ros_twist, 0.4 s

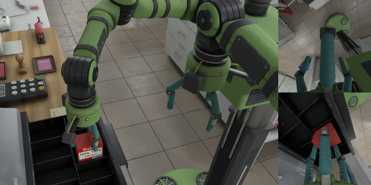R 529 41 115, 0 0 -100, -100 0 0, 58. L 302 178 280, 0 0 -100, 0 -100 0, 102. Camera 609 553 712, -31 -70 -64, -93 36 6

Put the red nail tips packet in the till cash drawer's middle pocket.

right_twist: {linear: {x: -0.001, y: -0.001, z: -0.059}, angular: {x: 0.00, y: 0.00, z: 0.00}}
right_gripper: {position: 0.052}
left_twist: {linear: {x: 0.000, y: 0.000, z: 0.000}, angular: {x: 0.00, y: 0.00, z: 0.00}}
left_gripper: {position: 0.102}
